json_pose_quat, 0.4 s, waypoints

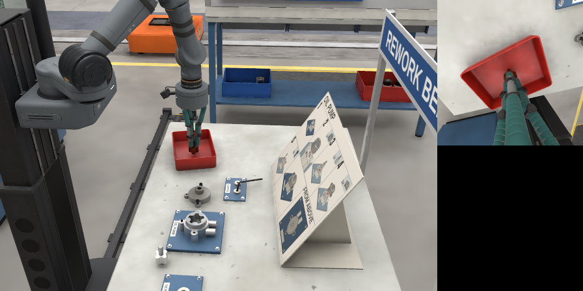R 403 109 54, -1 0 -100, 50 -87 0, 11. Camera 600 -1120 794, -8 85 -52, 100 9 -1
{"arm": {"position": [0.403, 0.109, 0.054], "rotation": [0.001, 0.966, 0.260, -0.005], "gripper": 0.011}}

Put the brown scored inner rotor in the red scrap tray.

{"arm": {"position": [0.403, 0.109, 0.050], "gripper": 0.000}}
